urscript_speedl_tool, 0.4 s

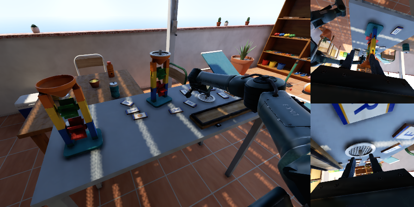R 300 392 686, 51 72 47, -68 0 74, 41. L -434 182 218, 67 68 30, -41 0 91, 44. Base. Head -23 34. Camera 441, 0 56 83, 100 0 0

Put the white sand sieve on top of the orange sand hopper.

speedl(in_tool([0.004, -0.001, 0.084, 0.00, 0.00, 0.00]), a=5) # right
rq_move(160) # right
speedl(in_tool([0.000, 0.000, 0.000, 0.00, 0.00, 0.00]), a=5) # left
rq_move(152) # left
set_base([0.000, 0.000, 0.000])
set_head([0.00, 0.00])
